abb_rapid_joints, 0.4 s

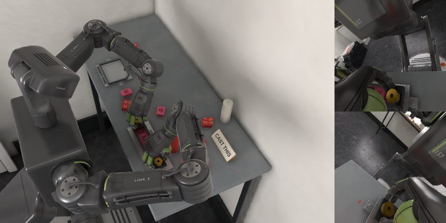R joints 106 28 -109 104 135 -91 -116, 326 -105 61, 0 1 -100, -100 -7 0, 37, tips 15 21 124, 24 72 125, 6 73 125, -10 40 61, -22 40 55. L joints 95 42 -95 110 129 -79 -80, 329 104 59, 0 1 -100, 80 60 1, 38, tips 15 -20 124, 24 -73 126, 6 -73 125, -10 -41 61, -22 -40 55. Torso joints 294. Base. Camera 78 -719 1116, 27 59 -76, 91 -42 0
T_ROB_R: MoveAbsJ [105.8,27.9,-108.7,103.7,135.1,-90.9,-115.8], vmax, fine, tool0;
T_ROB_R: g_MoveTo 36.7;
T_ROB_R: Set_thumb [14.7,20.9,124.1];
T_ROB_R: Set_index [24.1,72.4,125.1];
T_ROB_R: Set_middle [6.3,72.8,125.3];
T_ROB_R: Set_ring [-9.9,40.4,61.3];
T_ROB_R: Set_little [-22.0,40.3,55.1];
T_ROB_L: MoveAbsJ [94.8,41.7,-95.2,109.7,128.7,-79.1,-79.8], vmax, fine, tool0;
T_ROB_L: g_MoveTo 37.5;
T_ROB_L: Set_thumb [15.1,-20.2,124.3];
T_ROB_L: Set_index [23.6,-72.8,125.5];
T_ROB_L: Set_middle [6.0,-72.8,125.0];
T_ROB_L: Set_ring [-9.7,-40.9,61.0];
T_ROB_L: Set_little [-21.7,-39.6,55.2];
Set_torso [293.8];
Set_base [0.0,0.0,0.0];

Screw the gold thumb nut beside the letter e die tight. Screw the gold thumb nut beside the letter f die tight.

T_ROB_R: MoveAbsJ [105.9,17.7,-106.5,106.5,123.1,-104.9,-144.0], vmax, fine, tool0;
T_ROB_R: g_MoveTo 27.5;
T_ROB_R: Set_thumb [14.8,26.0,124.2];
T_ROB_R: Set_index [24.1,68.4,125.0];
T_ROB_R: Set_middle [6.4,67.7,125.3];
T_ROB_R: Set_ring [-9.9,40.4,66.3];
T_ROB_R: Set_little [-21.0,39.3,60.1];
T_ROB_L: MoveAbsJ [102.1,56.4,-103.0,126.4,113.6,-51.6,-33.8], vmax, fine, tool0;
T_ROB_L: g_MoveTo 30.7;
T_ROB_L: Set_thumb [15.4,-23.4,124.5];
T_ROB_L: Set_index [23.6,-69.8,125.5];
T_ROB_L: Set_middle [6.0,-70.7,125.0];
T_ROB_L: Set_ring [-9.7,-39.9,66.0];
T_ROB_L: Set_little [-20.7,-38.6,59.2];
Set_torso [293.0];
Set_base [-0.1,0.2,0.0];
